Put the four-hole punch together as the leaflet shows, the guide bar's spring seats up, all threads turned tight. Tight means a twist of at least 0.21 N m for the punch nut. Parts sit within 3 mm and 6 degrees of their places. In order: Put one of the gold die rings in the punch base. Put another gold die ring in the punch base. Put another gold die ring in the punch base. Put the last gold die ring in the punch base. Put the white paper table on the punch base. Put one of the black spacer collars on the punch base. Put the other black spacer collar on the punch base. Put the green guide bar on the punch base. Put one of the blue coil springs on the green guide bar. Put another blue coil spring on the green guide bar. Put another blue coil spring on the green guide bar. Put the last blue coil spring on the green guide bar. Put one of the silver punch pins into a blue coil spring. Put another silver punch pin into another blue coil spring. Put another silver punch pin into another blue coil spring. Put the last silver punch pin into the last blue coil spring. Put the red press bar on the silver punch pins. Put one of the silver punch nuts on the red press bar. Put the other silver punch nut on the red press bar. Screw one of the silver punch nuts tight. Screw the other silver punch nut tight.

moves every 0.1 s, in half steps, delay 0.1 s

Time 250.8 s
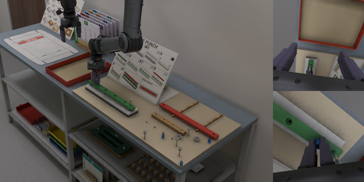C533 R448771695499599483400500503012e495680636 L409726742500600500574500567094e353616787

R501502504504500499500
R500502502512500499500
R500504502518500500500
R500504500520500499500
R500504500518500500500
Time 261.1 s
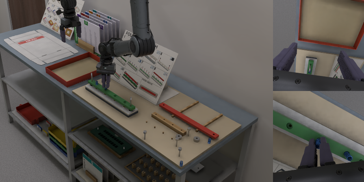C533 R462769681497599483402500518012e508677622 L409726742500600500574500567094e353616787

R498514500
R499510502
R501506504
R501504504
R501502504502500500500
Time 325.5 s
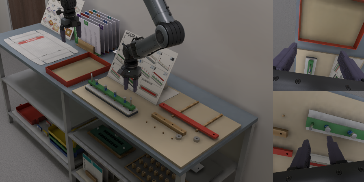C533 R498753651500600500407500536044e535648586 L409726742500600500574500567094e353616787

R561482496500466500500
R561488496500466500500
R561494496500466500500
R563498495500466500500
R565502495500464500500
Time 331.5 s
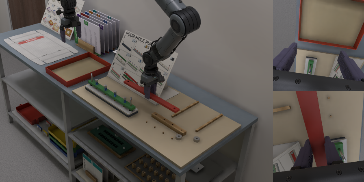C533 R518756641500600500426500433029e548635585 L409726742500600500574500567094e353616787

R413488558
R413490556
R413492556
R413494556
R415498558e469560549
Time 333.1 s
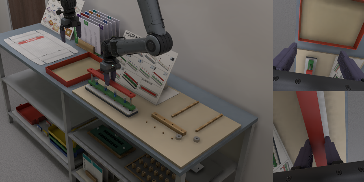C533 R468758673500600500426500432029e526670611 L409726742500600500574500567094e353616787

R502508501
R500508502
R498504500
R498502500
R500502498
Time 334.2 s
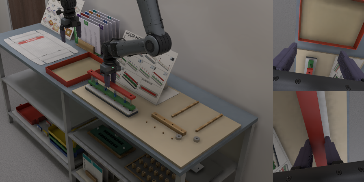C533 R469761673500600500426500432029e524671611 L409726742500600500574500567094e353616787

R500506502486500501500
R500514500
R500520502496500499500
R501516504
R500508502502500500500
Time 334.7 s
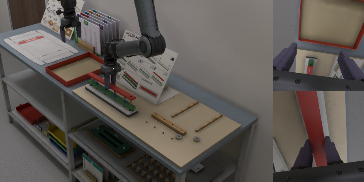C533 R469764673499600493427495432029e518672610 L409726742500600500574500567094e353616787

R499506502508500498500
R500504500509502496500
R500500500505500497500
R502498500502500500500
hold
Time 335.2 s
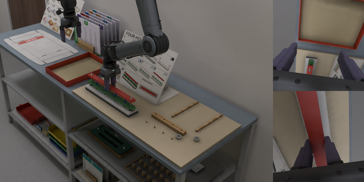C533 R469766673501600498426499432029e522672613 L409726742500600500574500567094e353616787

hold
R500500500500500500512
hold
hold
hold
hold
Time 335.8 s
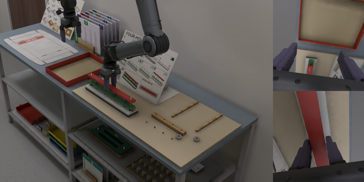C533 R469766673500600499426499432041e522672613 L409726742500600500574500567094e353616787

R500500500
R500498500
R502488500502504500500
R505476495502508501500
R522466480502518501500
R541462463500530500500
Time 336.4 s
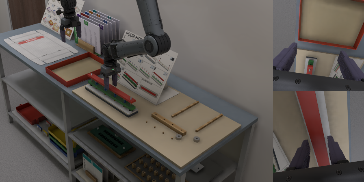C533 R470762672500600500423500436041e524671611 L409726742500600500574500567094e353616787

R557468447500534500500
R565476437500536500500
R574482433500534500500
R576486432500534500500
R578492430500534500500e530430445
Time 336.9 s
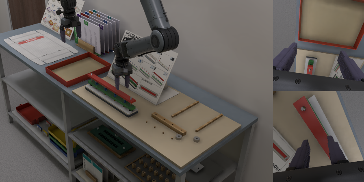C533 R487755657500600500407500464041e530657593 L409726742500600500574500567094e353616787

R578494430500532498500
R578496430500532498500
R575500428500532500500
R577502428500532500500
R578502430500532500500
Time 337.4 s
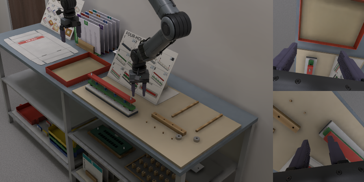C533 R508754637500600500400500495041e539638581 L409726742500600500574500567094e353616787

R576504430500532500500
R578508430500532500500
R575510428500530500500
R578512430500532500500
R576516430500534500500
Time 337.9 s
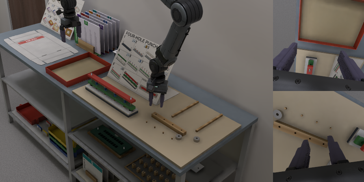C533 R529756617500600500403500525041e547622578 L409726742500600500574500567094e353616787

R576520430500534500500
R572524433500534500500
R569530436500534500500
R559538447500534500500
R545544458500532500500
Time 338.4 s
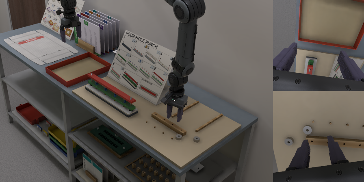C533 R550763599500600500417500555041e549619578 L409726742500600500574500567094e353616787

R525542477500522500500
R508534492498510499500
R502520500
R500506500500500500500
hold
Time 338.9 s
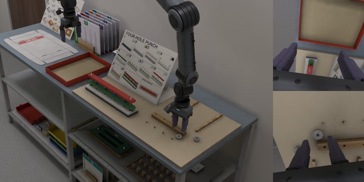C533 R554771595500600500425500566041e545628579 L409726742500600500574500567094e353616787

hold
R500516498
R500534498
R500548498
R500554498
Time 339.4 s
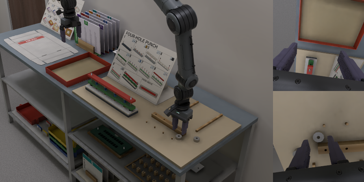C533 R554776594500600500425500566041e544631580 L409726742500600500574500567094e353616787

R500544500
R500528502
R502512500
hold
hold
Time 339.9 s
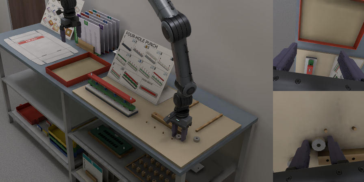C533 R554785594500600500425500566041e540641584 L409726742500600500574500567094e353616787

R500500500500500500460
R500500500500500500460
R500500500500500500460
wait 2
R500500500500500500468
hold
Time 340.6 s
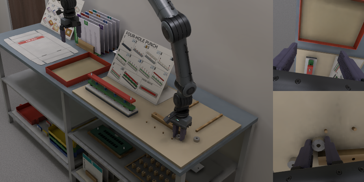C533 R554785594500600500425500566029e539641584 L409726742500600500574500567094e353616787

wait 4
R500484500
R497464503
R485444516e526444481
R469434534
R449438552
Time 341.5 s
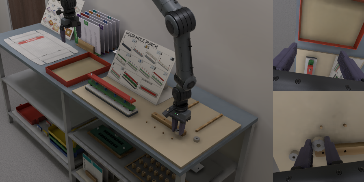C533 R552775597500600500425500566029e543634581 L409726742500600500574500567094e353616787

R433450564
R427460571
R427464573
R428468575
R426472576
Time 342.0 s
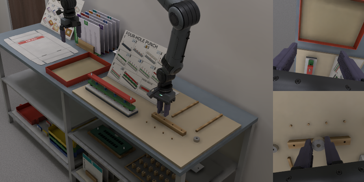C533 R534763615500600500425500566029e545626578 L409726742500600500574500567094e353616787

R423476574
R424476576
R424478576
R424480576
R424482576e464556515
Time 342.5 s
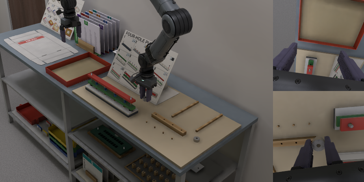C533 R513756636500600500425500566029e539634579 L409726742500600500574500567094e353616787

R424482578e462560522
R426484578e457562527
R424484576e457564533
R422486577e466566545
R422486579e476566561
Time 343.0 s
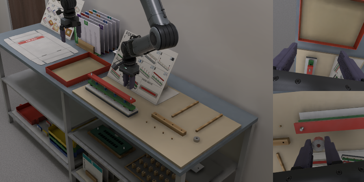C533 R492751657500600500425500566029e528651585 L409727742500600500574500567094e353616787

R424488578e485566576
R424490578
R424492576
R422492577
R422492577
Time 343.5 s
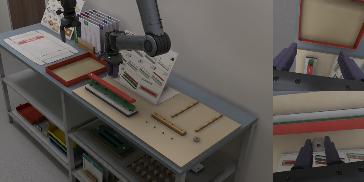C533 R470749678500600500425500566029e523669606 L409726742500600500574500567094e353616787

R424494576
R422498579
R424504576
R431512570
R442520557
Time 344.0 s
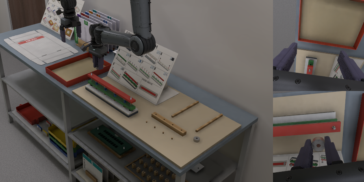C533 R449749700500600500425500566029e509679630 L409726742500600500574500567094e353616787

R465526533
R486528512
R500518500
hold
hold
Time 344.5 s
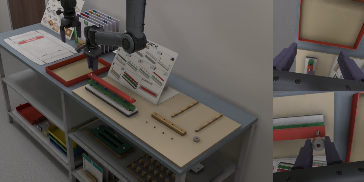C533 R443754706500600500425500566029e499681638 L409726742500600500574500567094e353616787

R500500500
R498502500498500500500
R493512496488500509500
R489520488480500517500
R490520486485500514500
R496512493
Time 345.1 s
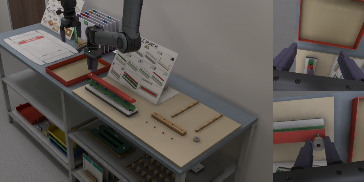C533 R441757705493599492425500566029e491680635 L409726742500600500574500567094e353616787

R500506498
hold
R498502499
R497502497503502497500
R498502499508502492500
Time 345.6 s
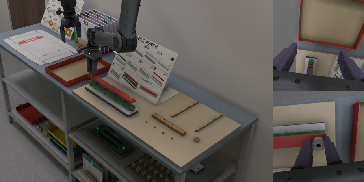C533 R441759704491599490425500566029e489680634 L409726742500600500574500567094e353616787

R500502500512500489500
R500502502512500491500
R500502500510500491500
hold
hold
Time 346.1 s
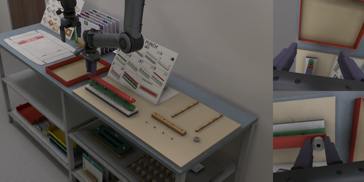C533 R440760703500600499426500567029e496681637 L409726742500600500574500567094e353616787

R500500500
hold
L500500500500500500460
R500504500 L500500500500500500460
R500506500500500500510 L500500500500500500460
R500504500
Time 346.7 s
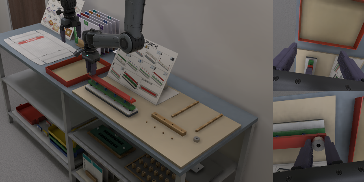C533 R440760703500600500425500567029e496681638 L409726742500600500574500567094e353616787

hold
L500500500500500500461
hold
hold
R500498500
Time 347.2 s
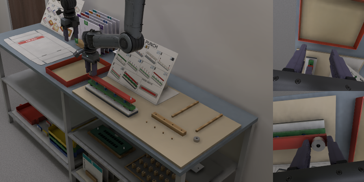C533 R440761703500600500425500567039e496681638 L409727742500600500574500567054e353616787

R502484500500496500500
R511468493500490500504
R533458474500482500500 L508504490500502500500
R556456451500476500500 L519510477500504500500
R575466436500474500500 L537520456500508500500
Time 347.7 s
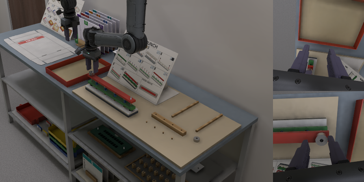C533 R443754701500600500421500561043e502680635 L409727742500600500575500566042e353617786

R582476431500474500500 L548528443500512500500
R583486428500474500500 L553530431500514500500
R584492430500476500500 L557530429500516500500
R584496430500478500500 L559532430500516500500
R584498430500478498500 L560532432502516500500
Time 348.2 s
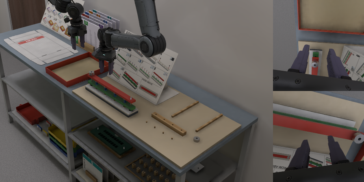C533 R465748683499600500408499540043e521673614 L422734726500600500582500558042e353640768

R584500430500478498500e538442421 L557532431502514500500
R584502432500478500500e530436421 L553534431500514500500
R582504431500480500500 L546538437499514502500
R580504431500480500500 L538542452500510502500
R582506433500480500500 L522538472
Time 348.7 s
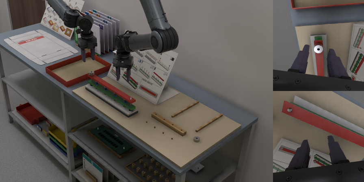C533 R488748663500600500402500520043e530656592 L438744707500600500589500546042e376665763

R582506431500480500500 L508530490500502500500
R582508431500480500500 L498518499
R582510433500480500500
R582512433500480500500
R582512433500480500500
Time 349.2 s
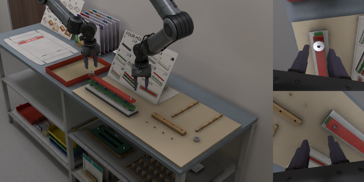C533 R511750644500600500400500500043e543637583 L440750703500600500590500543042e377668756

R584512430500480500500
R584514430500482500500
R582514431500488500500
R580516431500494500500
R582518431
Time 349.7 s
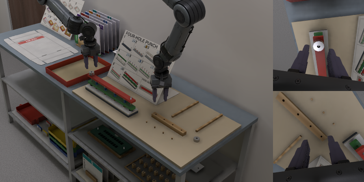C533 R534754625500600500401500484043e551622581 L440750704500600500590500544042e377668756

R582518433
R582518433
R580522433
R579526434
R577528434
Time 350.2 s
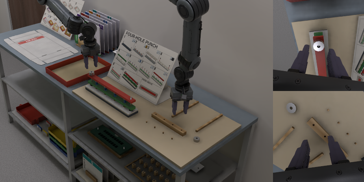C533 R557759606500600500402500483043e553618581 L440750703500600500590500544042e377668756

R574534439
R565540447
R540538468
R515532486
R503520495
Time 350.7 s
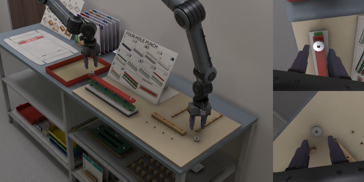C533 R574769592499600501401499483043e551628583 L440750703500600500590500544042e377668756

hold
hold
hold
R500516500 L500512500
R501534498 L502526500500500498500
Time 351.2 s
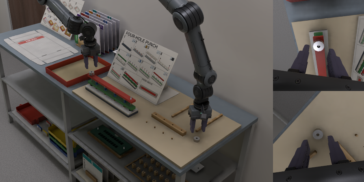C533 R575771591500600500401500483043e550630584 L440750704500600500590500544042e377668756

R500548500 L502536500
R502554500 L502538500
R502544500 L500532500
R500528500 L498522500
R500514500 L500512500
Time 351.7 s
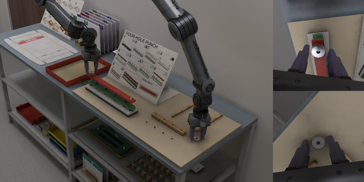C533 R575783591499600500402499483043e546643591 L441759703500600500590500544042e374668750

hold
hold
R501498498500500498460 L500498500500500500460
R502500500500500498460 L500500500500500500460
R500500500500500500460 L500500500500500500460
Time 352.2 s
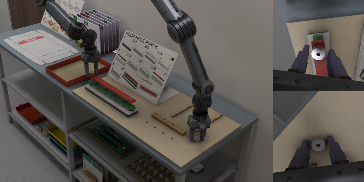C533 R575785591500600500401500483043e546645592 L441760703500600500590500544042e374668749

hold
R500500500500500500462
R500500500 L500500500500500500465
hold
hold
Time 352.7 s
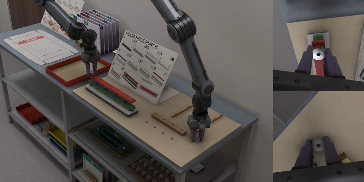C533 R575785591500600500401500483027e546645592 L441760703500600500590500544027e374668749

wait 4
R499484502
R491466506
R472452519
R445446536e518430465
R430446550
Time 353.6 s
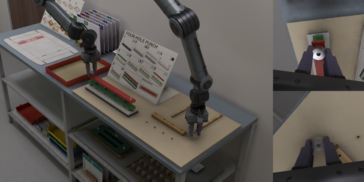C533 R571777594500600500402500483027e547637587 L441760703500600500590500544027e374668749

R423452554
R417460557
R417462557
R417466557
R418468559
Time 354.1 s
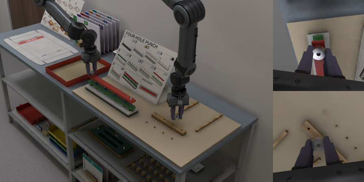C533 R549764609501600500401501483027e550624581 L441760703500600500590500544027e374668749

R416470560
R418470559
R416472560
R416474560
R416476560
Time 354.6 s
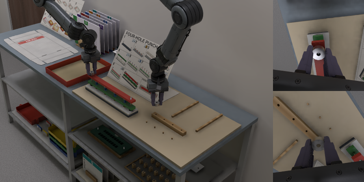C533 R526756625500600500401500483027e548625580 L441760703500600500590500544027e374668749

R413478558
R414480560
R416484560
R424494553
R441504543
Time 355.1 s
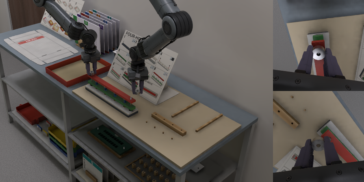C533 R502751641500600500401500483027e540637581 L441760703500600500590500544027e374668749

R465514525
R488522509
R498516500
hold
R502500500
